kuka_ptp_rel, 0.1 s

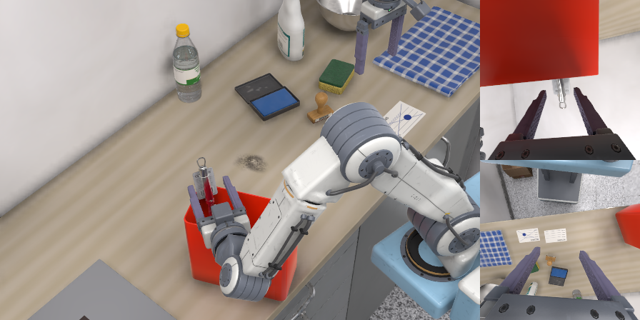R joints -36 12 82 0 86 36, 601 49 322, 0 0 -100, 0 100 0, 80. L joints 75 30 118 79 84 -146, 603 462 228, 91 -36 -18, 36 93 -5, 56. Torso joints 738. Camera -133 914 1215, 56 -40 -73, -61 -79 -3

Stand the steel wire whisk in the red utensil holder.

L: PTP_REL {A1 2.05, A2 -0.67, A3 -0.81, A4 -1.77, A5 1.46, A6 1.16}
